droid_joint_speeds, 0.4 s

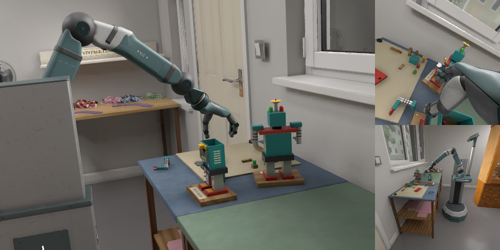R joints 81 22 107 11 23, 176 -583 190, 24 -6 -97, -16 -99 2, 68, tips 15 5 124, 24 88 125, 6 89 125. Torso joints 555. Base. Camera -1214 -157 557, 95 -22 -22, -24 -97 -8

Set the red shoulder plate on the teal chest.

[-0.04, 0.35, -0.08, -0.28, 0.18, 0.29, 0.000, 0.000, 0.000, 0.000, 0.000, 0.000, 0.000, 0.000, 0.000, 0.000, 0.000, 0.000, 0.000]
